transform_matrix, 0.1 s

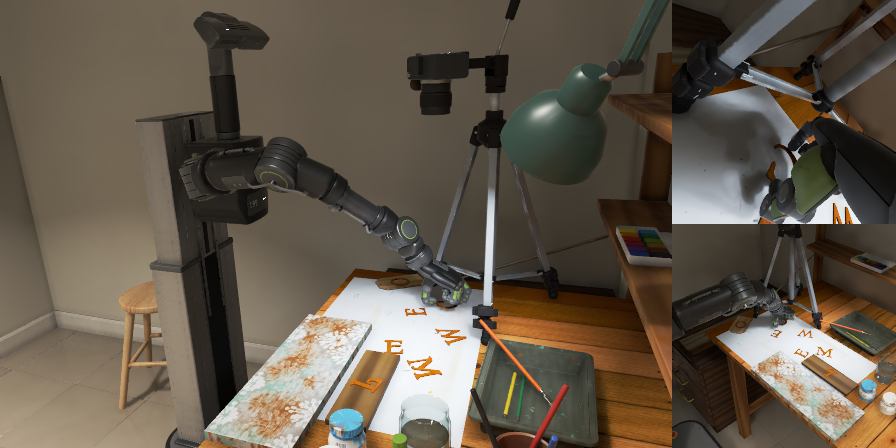R 630 -51 770, -1 0 -100, 97 24 -1, 29, tips 19 20 98, 19 80 98, 6 50 63, -12 47 57, -25 45 53. Camera 798 -1147 1310, -35 89 -29, 93 36 -5
matrix: -0.236 0.972 -0.005 0.630 0.972 0.236 -0.001 -0.051 0.000 -0.005 -1.000 0.770; gripper: 0.029; thumb: 0.019 0.020 0.098; index: 0.019 0.080 0.098; middle: 0.006 0.050 0.063; ring: -0.012 0.047 0.057; little: -0.025 0.045 0.053

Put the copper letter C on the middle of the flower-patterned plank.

matrix: -0.228 0.974 -0.006 0.614 0.974 0.228 0.000 -0.076 0.001 -0.006 -1.000 0.795; gripper: 0.014; thumb: 0.019 0.024 0.097; index: 0.020 0.075 0.097
